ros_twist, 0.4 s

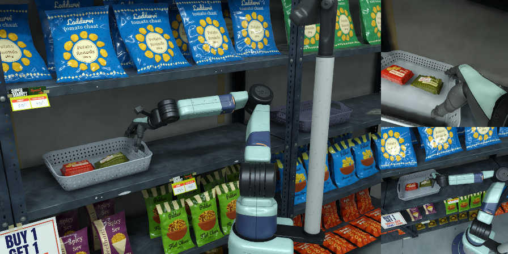R 534 -153 118, 46 11 -88, 63 -74 24, 96, tips 15 -11 123, 21 104 125, 4 104 125, -13 105 122, -28 103 103. Camera -73 1259 658, 24 -92 -30, -97 -24 -2

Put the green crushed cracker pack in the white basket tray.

twist: {linear: {x: -0.217, y: 0.085, z: 0.014}, angular: {x: 0.00, y: 0.00, z: 0.00}}
gripper: {position: 0.096}
thumb: {thumb_x: 0.000, thumb_y: 0.000, thumb_z: 0.000}
index: {index_x: 0.000, index_y: 0.000, index_z: 0.000}
middle: {middle_x: 0.000, middle_y: 0.000, middle_z: 0.000}
ring: {ring_x: 0.000, ring_y: 0.000, ring_z: 0.000}
little: {little_x: 0.000, little_y: 0.000, little_z: 0.000}
